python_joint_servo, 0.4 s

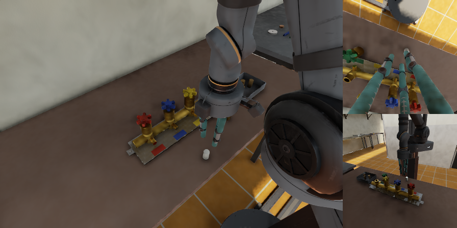R joints 12 56 30 148 -2 2 -84, 294 -236 96, 0 -1 -100, -28 96 -1, 36. Torso joints 814. Base. Camera 364 92 552, 10 -67 -74, -99 -9 -6
arm.servo_j([0.209, 0.985, 0.526, 2.578, -0.042, 0.038, -1.460])
arm.gripper.move(0.036)
torso.move(0.814)
base.move(0.000, 0.000, 0.000)

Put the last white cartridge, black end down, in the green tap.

arm.servo_j([0.067, 1.081, 0.607, 2.578, 0.040, -0.056, -1.401])
